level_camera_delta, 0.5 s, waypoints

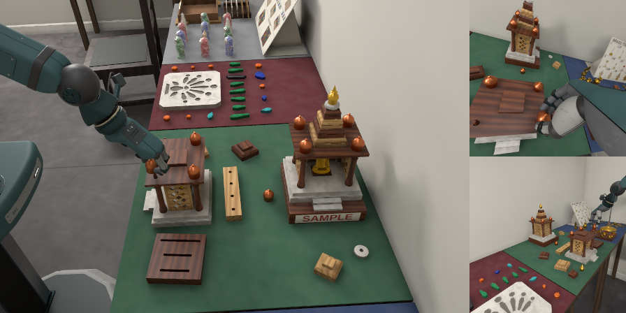R -206 567 630, -7 94 32, 86 23 -46, 22, tips 15 28 125, 24 64 126, 6 66 125. Base. Camera 766, -2 66 75, 100 4 0

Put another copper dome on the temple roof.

R500524504504508489485t500505499i500498499m500496499 B500500500
